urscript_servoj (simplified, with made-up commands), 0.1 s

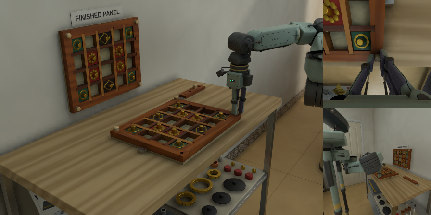R joints 78 106 -73 140 -68 88 65, 521 -18 51, 2 0 -100, -1 -100 0, 16. Torso joints 619. Base. Camera 7 1084 548, 57 -73 -38, -79 -61 -3
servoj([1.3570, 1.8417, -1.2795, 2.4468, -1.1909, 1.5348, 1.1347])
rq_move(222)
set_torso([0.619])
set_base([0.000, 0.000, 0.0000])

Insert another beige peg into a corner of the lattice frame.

rq_move(200)
